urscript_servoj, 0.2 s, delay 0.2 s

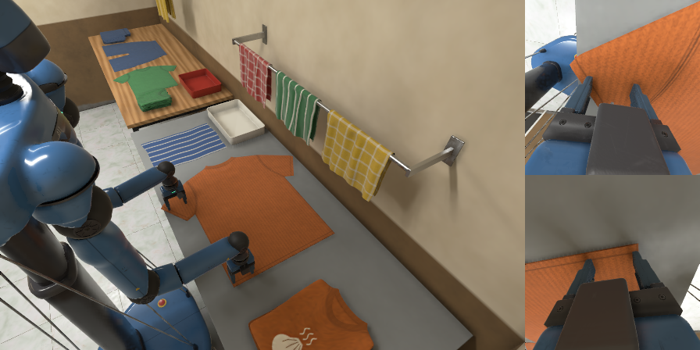R joints -1 -2 92 0 -90 93, 421 -211 21, 0 0 -100, -100 4 0, 70. L joints 13 -15 104 0 -89 75, 335 273 21, 0 0 -100, 100 -4 0, 70. Torso joints 781. Base. Camera 187 -756 1133, 38 61 -70, 85 -53 -1
servoj([-0.0123, -0.0380, 1.6100, 0.0005, -1.5723, 1.6262]) # right
rq_move(65) # right
servoj([0.2201, -0.2538, 1.8147, -0.0016, -1.5617, 1.3103]) # left
rq_move(65) # left
set_torso([0.781])
set_base([0.000, 0.000, 0.0000])

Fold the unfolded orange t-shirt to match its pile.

servoj([-0.0123, -0.0364, 1.5947, 0.0006, -1.5584, 1.6263]) # right
servoj([0.2201, -0.2516, 1.7957, -0.0016, -1.5451, 1.3103]) # left
